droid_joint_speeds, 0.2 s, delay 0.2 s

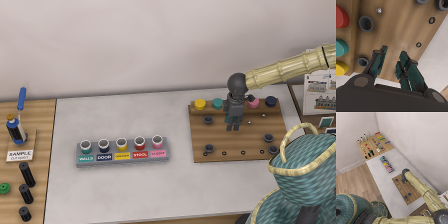R joints 140 49 31 121 -70 -61 -9, 625 -296 101, 1 1 -100, -86 52 0, 34. Torso joints 550. Base. Camera -207 633 1551, 54 -39 -75, -59 -81 0

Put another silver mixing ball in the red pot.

[0.06, 0.19, -0.21, 0.06, -0.19, 0.03, -0.07, 0.70, 0.002, 0.000, 0.000, 0.00]
